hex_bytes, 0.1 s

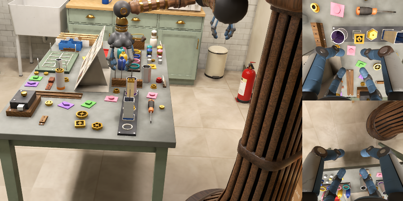R 449 565 1903, 0 100 0, -78 0 -63, 69, tips 0 -45 179, 44 0 179, 0 44 179, -44 0 179. L -113 661 1584, 0 100 0, 71 0 -70, 68, tips 0 44 179, 44 0 179, 0 -44 179, -44 0 179. Base. Camera 872, 3 48 88, 100 -6 0

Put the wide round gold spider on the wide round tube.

800800800800800800A5A8008008008008008008008008008008008006ED80E88E800800800A52800800800800800800800800800800800800800800800
